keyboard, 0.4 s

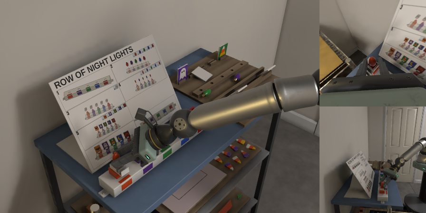R -123 746 741, -83 56 0, 0 0 100, 31. Base. Camera 1703, 0 61 80, 100 0 0

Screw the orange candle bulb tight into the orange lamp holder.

> a1 r1 q19
